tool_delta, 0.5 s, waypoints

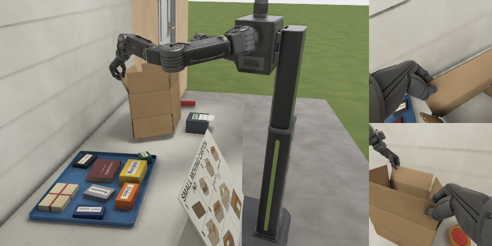R -32 422 1789, -19 78 -59, -98 -11 16, 0, tips 13 33 104, 18 43 106, 2 43 105, -10 43 102, -24 38 92. L -294 421 1532, 23 92 31, 97 -19 -16, 0, tips 13 -31 103, 17 -42 104, 2 -40 104, -10 -39 102, -24 -40 92. Base. Camera 746, 1 40 92, 100 -1 0

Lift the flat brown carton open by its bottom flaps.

R533488528500501500501t505535478i497478488m502488494r500495497l501500500 L540490516501500500500t500472485i498523485m501507496r501503498l500500500 B500500500
